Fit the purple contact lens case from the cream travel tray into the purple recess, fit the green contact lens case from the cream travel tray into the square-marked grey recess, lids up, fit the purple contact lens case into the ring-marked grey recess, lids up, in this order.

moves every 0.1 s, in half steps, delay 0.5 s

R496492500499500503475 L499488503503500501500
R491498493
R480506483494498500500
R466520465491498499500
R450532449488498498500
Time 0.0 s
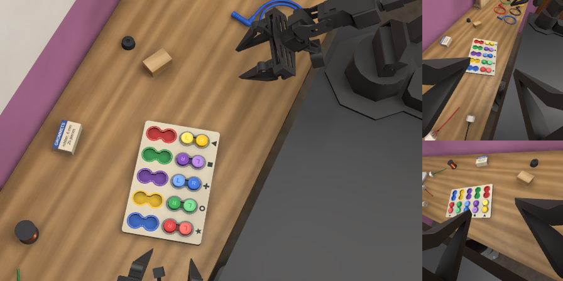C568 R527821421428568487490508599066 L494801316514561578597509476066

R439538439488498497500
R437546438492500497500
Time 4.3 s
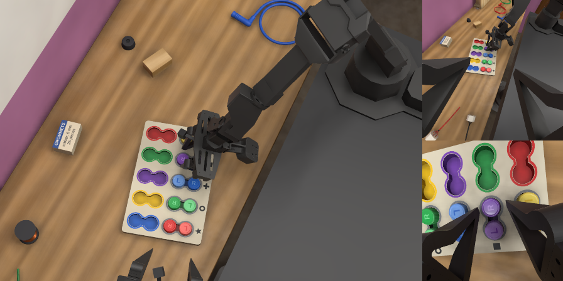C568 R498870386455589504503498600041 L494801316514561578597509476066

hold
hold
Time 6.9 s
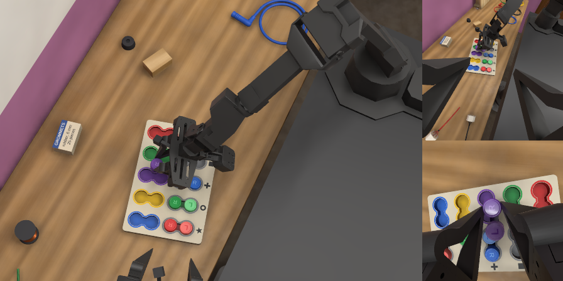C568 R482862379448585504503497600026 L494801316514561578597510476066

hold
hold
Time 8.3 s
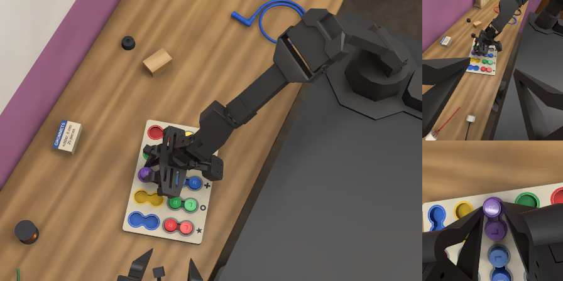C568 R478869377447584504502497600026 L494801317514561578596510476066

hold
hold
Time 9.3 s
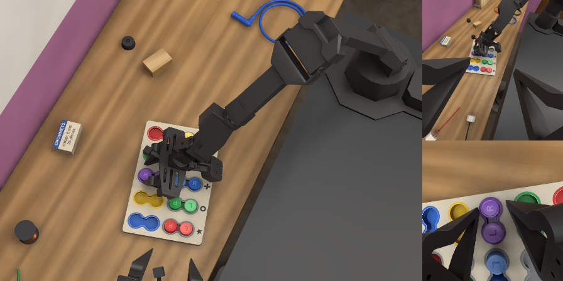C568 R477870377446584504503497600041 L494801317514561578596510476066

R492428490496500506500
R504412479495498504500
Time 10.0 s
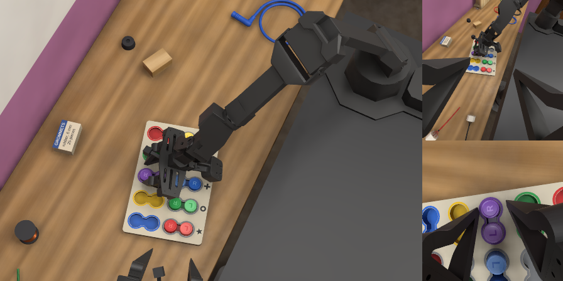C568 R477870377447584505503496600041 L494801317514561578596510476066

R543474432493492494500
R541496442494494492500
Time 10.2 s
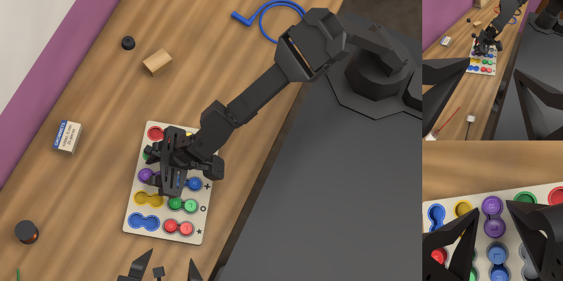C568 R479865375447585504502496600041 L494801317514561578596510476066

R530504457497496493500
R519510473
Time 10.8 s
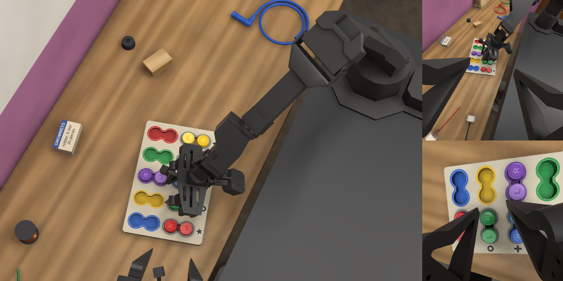C568 R491864362456590500496498600041 L494801317514561578596510476066

hold
R493494494
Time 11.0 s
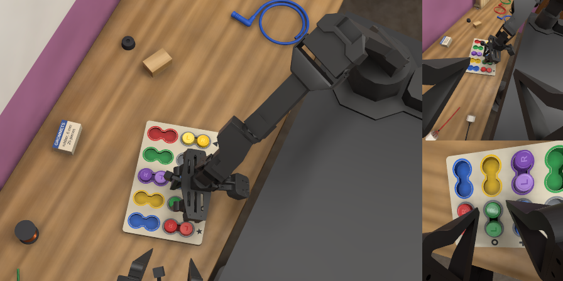C568 R493865361458591500495498600041 L494801317514561578596510476066

R493500494
R493506494497498503500
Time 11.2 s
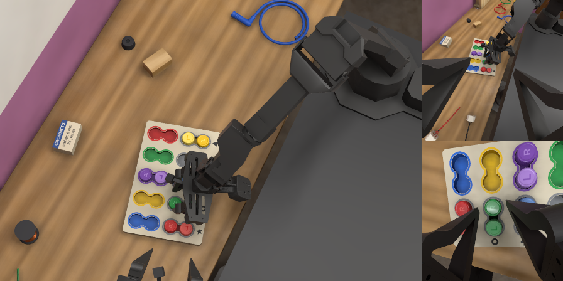C568 R494866361459591500495498600041 L494801317514561578596510476066

R493508494
R493508494
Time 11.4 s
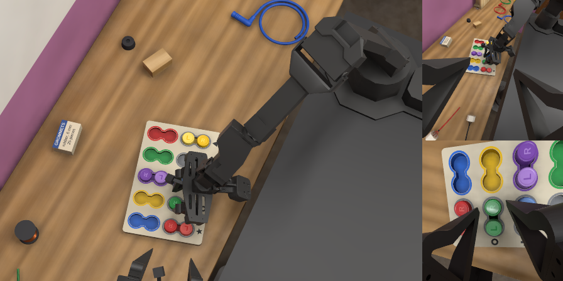C568 R494867361459591500495497600041 L494801317514561578596510476066

R494506496
hold
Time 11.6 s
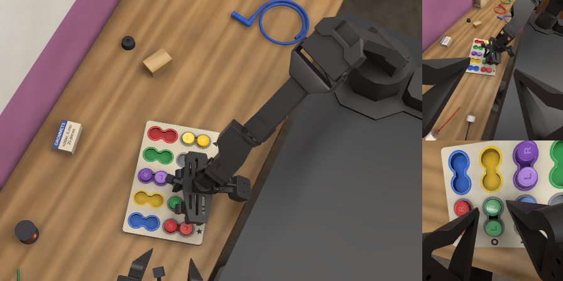C568 R494867361459591500495497600041 L494801317514561578596510476066

hold
hold
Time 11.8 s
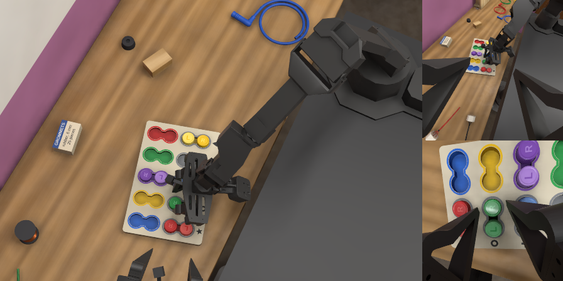C568 R493868361459591500495498600041 L494801317514561578596510476066

hold
R494492496497500503479
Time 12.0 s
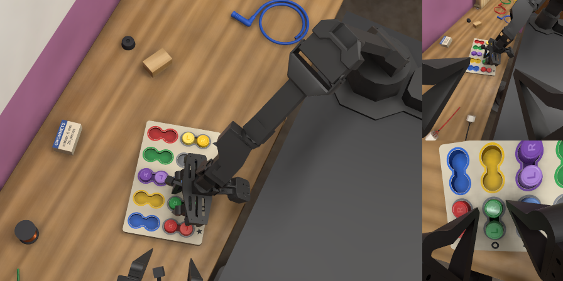C568 R493869360459591499494498600041 L494801317514561578596510476066

hold
hold
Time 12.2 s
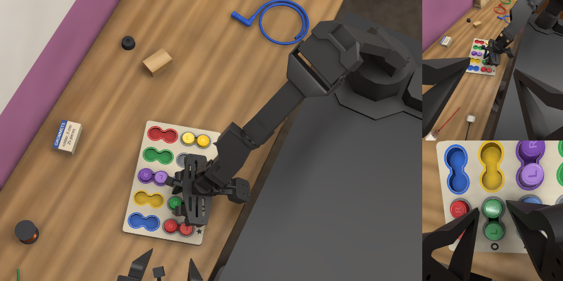C568 R493870360459591500494498600041 L494801317514561578596510476066

hold
R494480496
R490456491496500506500
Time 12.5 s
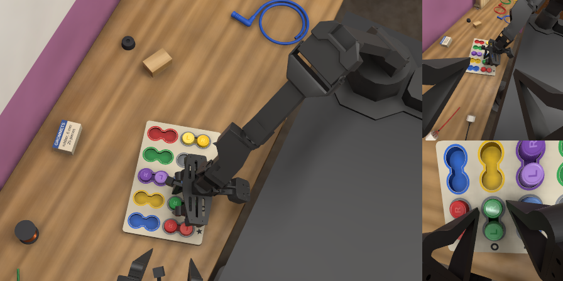C568 R493870360459591500494498600041 L494801317514561578596510476066

R487436490494500507490
R487420490
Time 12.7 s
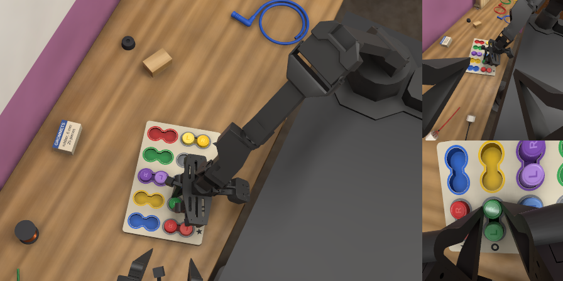C568 R493870360458591499494498600027 L494801317514561578596510476066

R486408488
R485404489
R487414490
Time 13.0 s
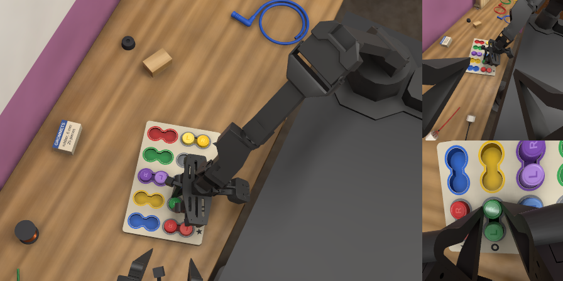C568 R493870360458591499494498600027 L494801317514561578596510476066

hold
hold
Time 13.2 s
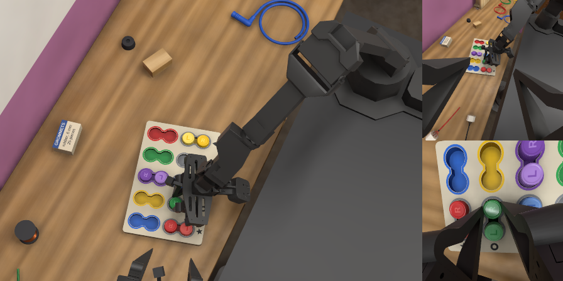C568 R494869361459591500494498600027 L494801317514561578596510476066

hold
hold
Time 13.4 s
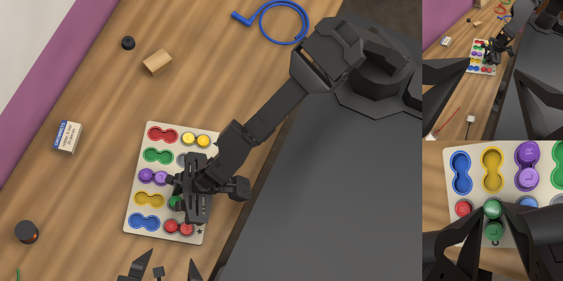C568 R494865360459591499494498600027 L494801317514561578596510476066

R489446511494500511500
R494446533493500514500
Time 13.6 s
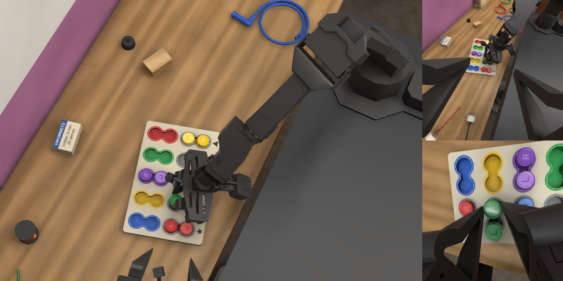C568 R494863361459591499494498600027 L494801317514561578596510476066

R499446559494500516500
R500448578493500518500
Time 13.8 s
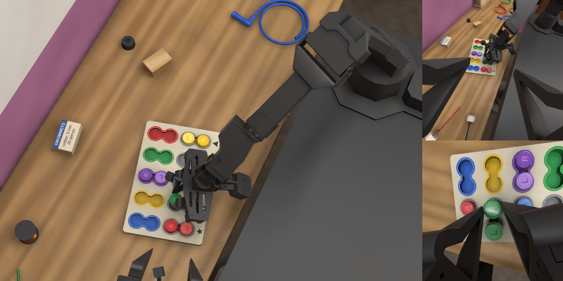C568 R494862361459591499494498600027 L494801317514561578596510476066

R502454588493500520500
R503460590493500520500
R502468582495500519500
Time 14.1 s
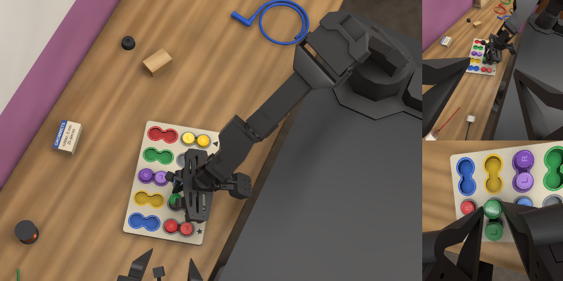C568 R494862361459591500494498600027 L494801317514561578596510476066

R502478566
R505502548498498510500
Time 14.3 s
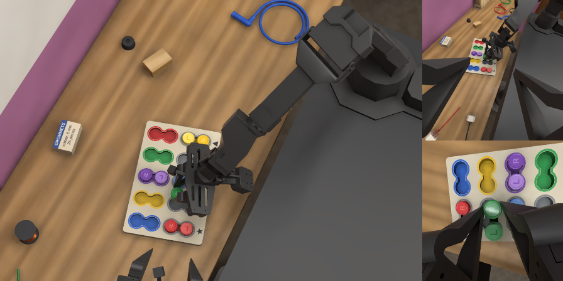C568 R495861365457590499494498600027 L494801317514561578596510476066

R506520530500498504500
R503518516501498502500
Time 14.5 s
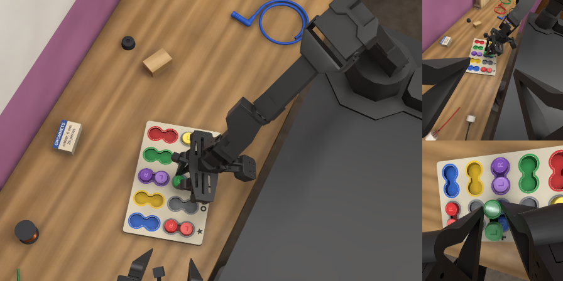C568 R496861374454589499495498600027 L494801317514561578596510476066

R503514507
hold
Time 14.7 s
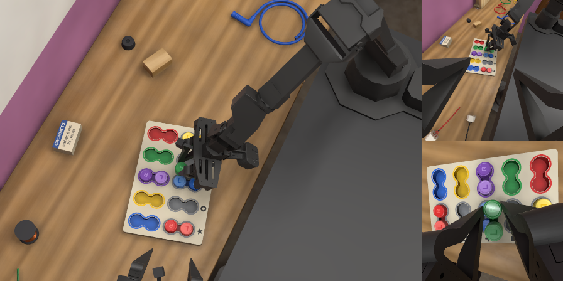C568 R497861379452587499495498600027 L494801317514561578596510476066

R501502502
R498500501
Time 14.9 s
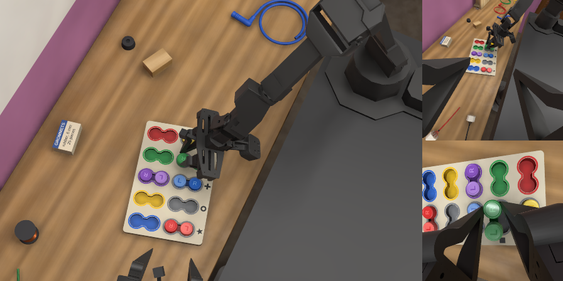C568 R498863385450587499496498600027 L494801317514561578596510476066

R495502498499498503500
R493504494497498503500
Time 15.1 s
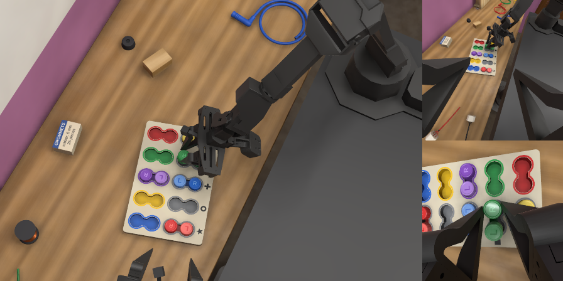C568 R498864386449586499495498600027 L494801317514561578596510476066

R493508494
R496510495
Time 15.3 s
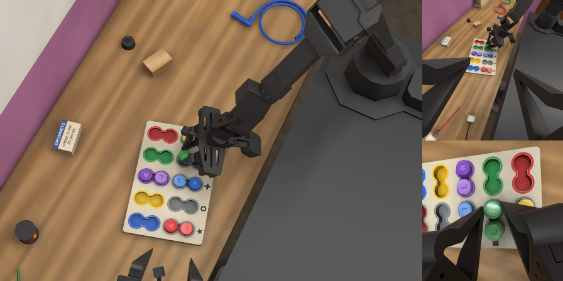C568 R498865386450586500495498600027 L494801317514561578596510476066

R497512499500498500500
R499512498
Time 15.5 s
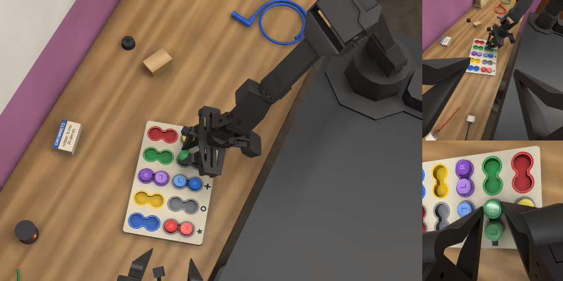C568 R498865386450586500495497600027 L494801317514561578596510476066

R499512498
R497510497
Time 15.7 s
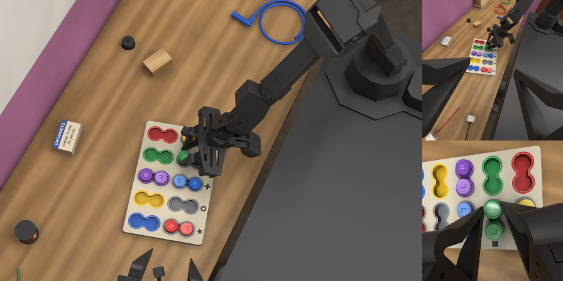C568 R498865386449586499495498600027 L494801317514561578596510476066

R496510495
R494508496
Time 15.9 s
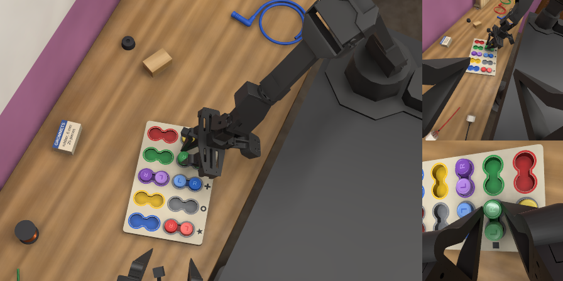C568 R498866386449586499494498600027 L494801317514561578596510476066

R493506494
hold
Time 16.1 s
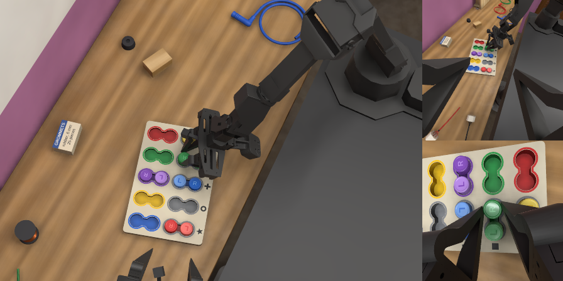C568 R498868386449586499494498600027 L494801317514561578596510476066

hold
R496500495498500501514
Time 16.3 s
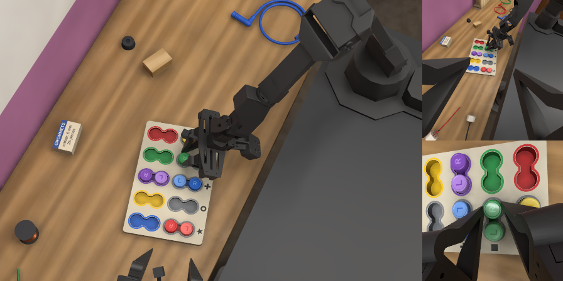C568 R498869386449586499494498600027 L494801317514561578596510476066

hold
hold
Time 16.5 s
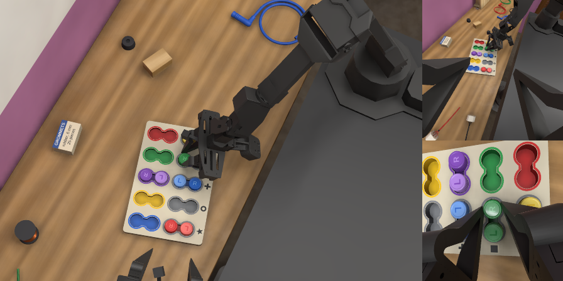C568 R498870386449586499494498600027 L494801317514561578596510476066

hold
hold
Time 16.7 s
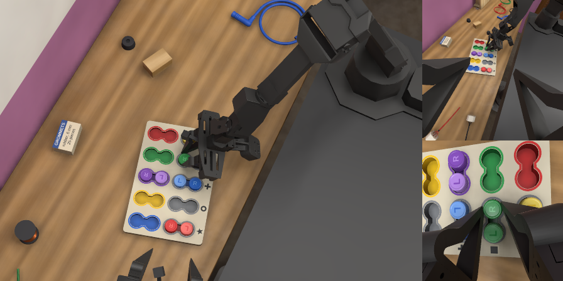C568 R498870386449586499494497600027 L494801317514561578596510476066

hold
R491466495498500505500
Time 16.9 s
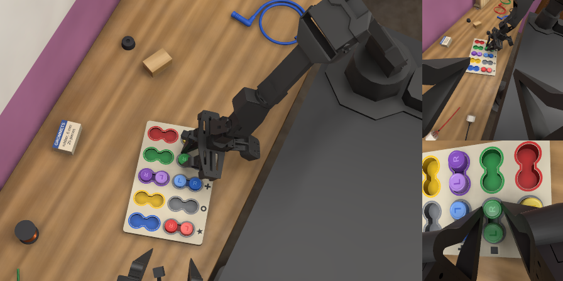C568 R498870386449586499494497600039 L494801317514561578596510476066

R484440494497500508500
R471436488498496505500
R452440483499492503500
R430448473498490501500
R417456468496488502500
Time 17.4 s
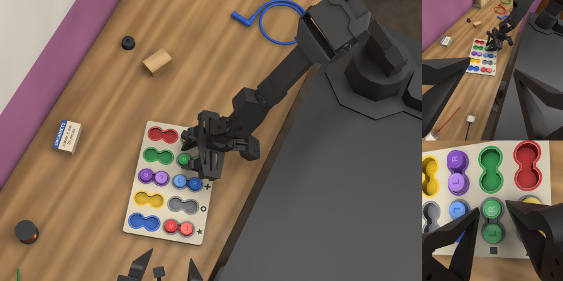C568 R498870386449586499494498600040 L494801317514561578596510476066

R415472464496488500500
R418488465497486497500
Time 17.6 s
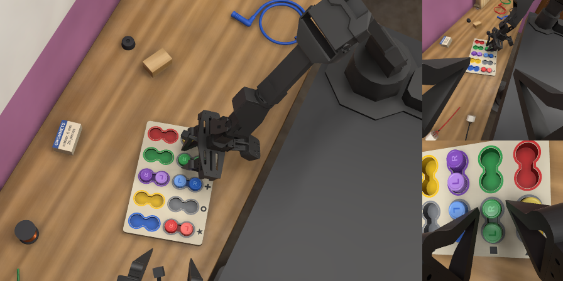C568 R498870386450587500493497600041 L494801317514561578596510476066

R423494467496488500500
R431498470496488500500
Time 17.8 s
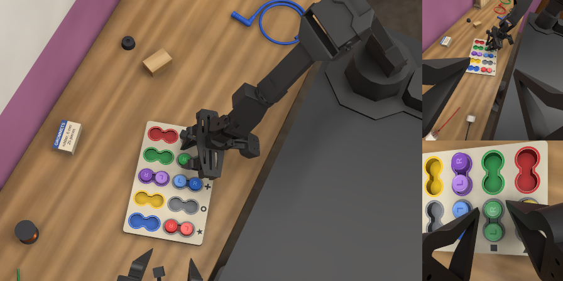C568 R497868385451587499491496599041 L494801317514561578596510476066

R447502477
R463504485498496501500
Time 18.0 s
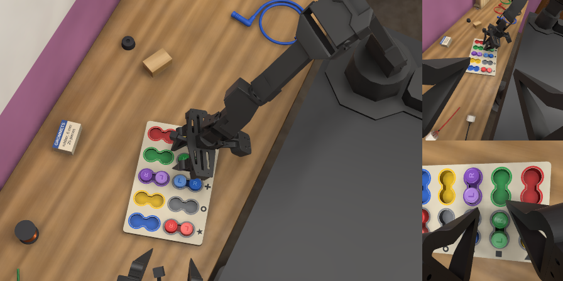C568 R490864383451587496485496599041 L494801317514561578596510476066

R476502490
hold
